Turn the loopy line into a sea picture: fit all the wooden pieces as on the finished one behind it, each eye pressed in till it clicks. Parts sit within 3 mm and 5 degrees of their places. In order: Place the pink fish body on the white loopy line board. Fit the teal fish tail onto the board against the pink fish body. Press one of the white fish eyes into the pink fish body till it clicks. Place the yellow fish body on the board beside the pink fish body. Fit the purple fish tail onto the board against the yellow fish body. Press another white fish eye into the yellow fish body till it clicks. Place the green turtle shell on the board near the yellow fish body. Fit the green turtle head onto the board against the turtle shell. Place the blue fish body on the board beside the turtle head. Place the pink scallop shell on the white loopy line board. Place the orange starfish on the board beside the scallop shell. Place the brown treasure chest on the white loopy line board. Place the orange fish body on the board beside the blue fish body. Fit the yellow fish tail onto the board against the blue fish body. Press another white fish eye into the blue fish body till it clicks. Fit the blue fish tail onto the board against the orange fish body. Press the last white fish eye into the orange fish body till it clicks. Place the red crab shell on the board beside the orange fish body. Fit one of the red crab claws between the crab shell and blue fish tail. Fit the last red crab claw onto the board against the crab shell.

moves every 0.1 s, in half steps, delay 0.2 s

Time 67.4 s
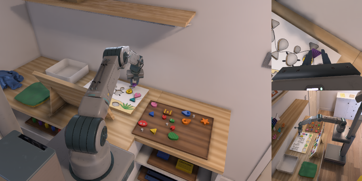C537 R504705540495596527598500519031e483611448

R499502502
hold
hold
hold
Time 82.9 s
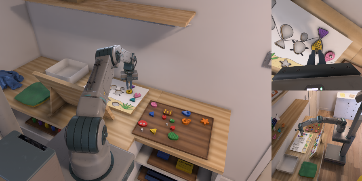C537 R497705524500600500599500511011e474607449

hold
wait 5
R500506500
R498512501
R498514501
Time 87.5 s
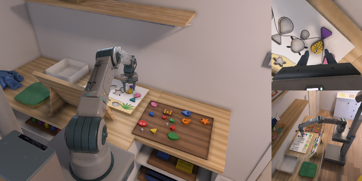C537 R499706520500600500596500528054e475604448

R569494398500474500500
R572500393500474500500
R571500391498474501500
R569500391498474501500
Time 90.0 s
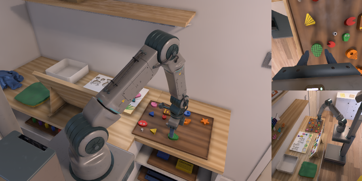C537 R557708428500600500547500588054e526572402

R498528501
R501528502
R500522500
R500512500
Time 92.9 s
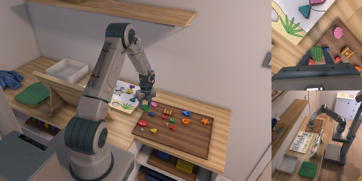C537 R517703478500600500596500527044e485576433

R421500597502546499500
R421500597502544501500
R419500598501544502500
R420500595500544500500
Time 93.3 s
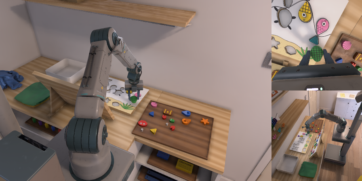C537 R498703501500600500599500490044e470585441

R425502590502542499500
R432504579502540499500
R446510562502532501500
R460514548501522502500
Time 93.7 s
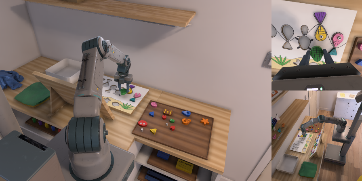C537 R485704518500600500593499463044e460599447

R477514528501514502500
R488510514
R495504506502502499500
hold
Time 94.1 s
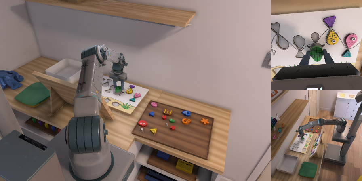C537 R479706525500600500588500453044e459608449

R502500499
hold
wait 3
R501510498
R501520498
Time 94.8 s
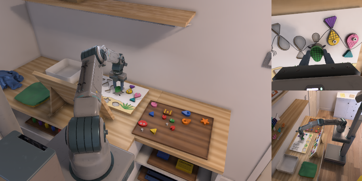C537 R479706525500600500588500453044e458608449

R501524498
R500518500
R500514500
R500512500
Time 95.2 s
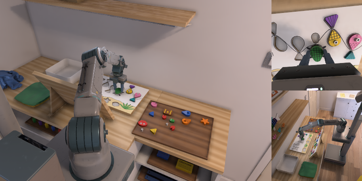C537 R479711525500600500588500453044e459611450

R500510500
R500508500
hold
hold
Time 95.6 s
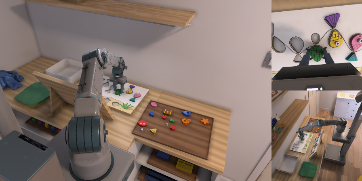C537 R479713525500600500588500453044e459612450

hold
R499502498500500500510
R499502498500500500508e494504502
Re494504502
R502500499
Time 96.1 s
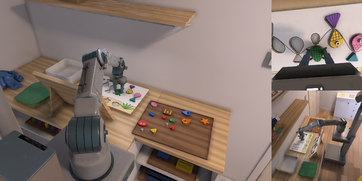C537 R479713525500600500588500453054e459612450

R502496499
R502492499
R500482500
R503470497500498500500
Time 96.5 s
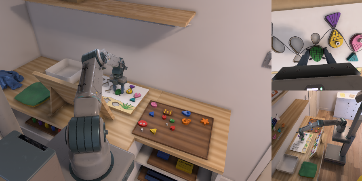C537 R479713525500600500588500453052e458612450

R517464487500492500500
R541468471502480499500
R567478451501468498500
R589488434503456497500
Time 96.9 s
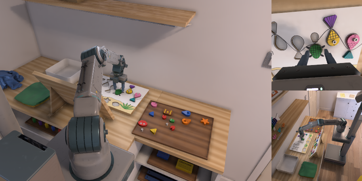C537 R481707523500600501590500457052e459604448

R596496425504450499500
R602500421504450499500e570442475
R602500421504448499500e575452473
R599500420502448501500
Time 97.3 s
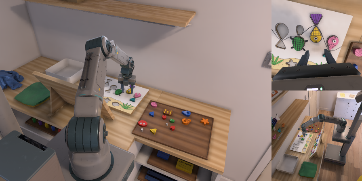C537 R499705509501600504599500487052e471590443

R599500420502448501500
R602502421504448501500
R600500422504448501500
R599500420502448501500
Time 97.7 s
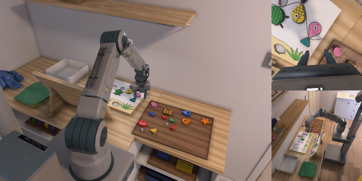C537 R523705490498600507595500530052e491582435

R598500418503448503500
R599500420503448503500e591496443
R594502424503452503500
R584508431501456504500
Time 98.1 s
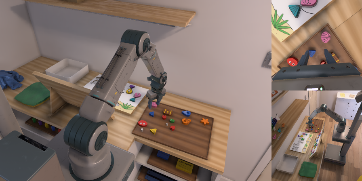C537 R541705475494599509580500560052e512580423

R570512441501462502500
R554516457502470501500
R534514473502482501500
R519510486500490500500
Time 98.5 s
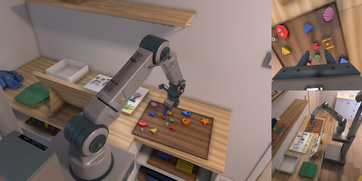C537 R557706461489599508558500581052e526583413

R508504493
R501502498
hold
hold
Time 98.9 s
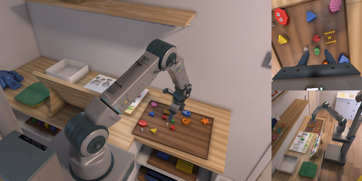C537 R561708458488599507553500585052e528584412

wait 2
R498510501500500500480
R498522501
R498528501
R500526500500502500500
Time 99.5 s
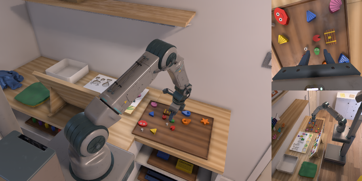C537 R561710458488599507553500585032e528586413

R500522500
R500514500
R500506500
hold
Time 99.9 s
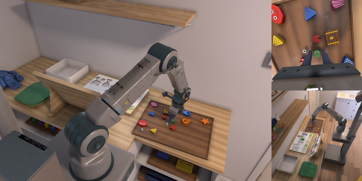C537 R561715458488599507554500584032e530589414

hold
R500500500500500500468
hold
hold
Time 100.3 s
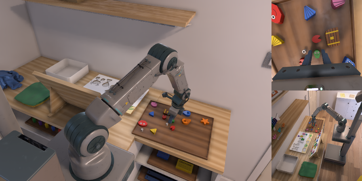C537 R561715458488599507554500584022e530589414

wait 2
R500494500
R500486500
R494468506500502500500
R484454517500508500500
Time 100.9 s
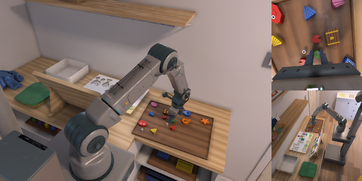C537 R561714458488599507554500584021e529588413

R462450541500522500500
R441458562500534500500
R424472579500542500500
R416484588500546500500e421490555
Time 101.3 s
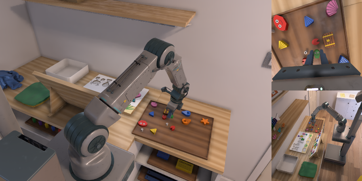C537 R553705466490599509565500576021e522581416

R412494589502548499500e417500558
R412498589502550499500e417508557
R414500589502550499500e416514555
R414500589500548500500
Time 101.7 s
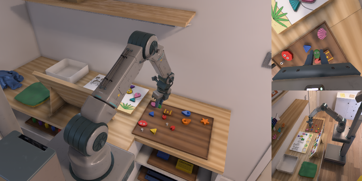C537 R538703482493599512585500553021e505581428

R414500589500548500500
R412498589502548499500
R412498589502548499500
R412500589502550499500
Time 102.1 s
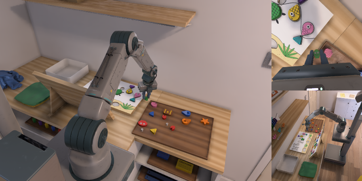C537 R520703501497599513598500519021e486586439

R413500587501550502500
R415500584501548502500
R420502581502544499500
R426506575502542499500
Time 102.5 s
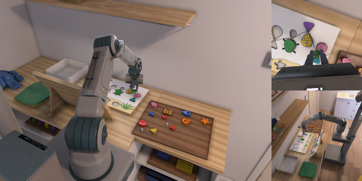C537 R500703522503599513598500479021e469597446

R440510558502534499500
R456514542500524500500
R474512525501514502500
R487510512501508502500
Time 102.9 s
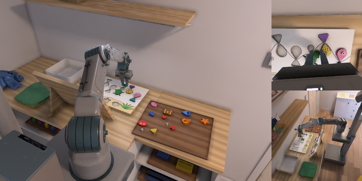C537 R487705535507599512589499455021e462612450

hold
hold
hold
R502500499
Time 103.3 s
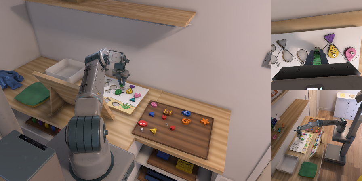C537 R485706537506599512588500452021e462615451

hold
hold
R500500500
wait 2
R500510500
R502522499500502500500
R502524499
